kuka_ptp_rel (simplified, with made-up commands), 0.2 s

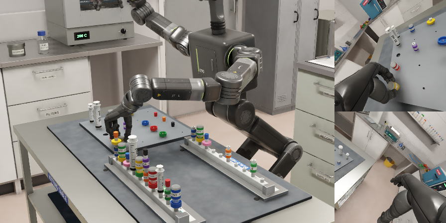R joints 148 65 -77 89 -84 115 -154, 370 -396 1272, 0 0 -100, 100 0 0, 96, tips 15 -12 123, 21 106 124, 4 106 125, -13 107 122, -28 104 102. L joints 92 41 -77 58 108 -70 -47, 638 257 908, 0 0 -100, -50 87 0, 18, tips 15 -27 125, 24 -59 126, 6 -61 126, -10 -40 66, -21 -39 60. Torso joints 213. Base. Camera 1240 1654 1534, -46 -82 -33, -87 50 -2

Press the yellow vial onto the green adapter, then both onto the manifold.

L: PTP_REL {A1 0.94, A2 0.31, A3 0.34, A4 0.61, A5 -0.19, A6 -0.66, A7 1.27}
L: GRIP(0.1)
L: SET_thumb({thumb_x 1.4, thumb_y -16.4, thumb_z -5.0})
L: SET_index({index_x -1.3, index_y 8.0, index_z -2.4})
L: SET_middle({middle_x -0.5, middle_y 4.8, middle_z -2.4})
L: SET_ring({ring_x 0.0, ring_y 0.0, ring_z -2.6})
L: SET_little({little_x 0.3, little_y 0.1, little_z -3.1})
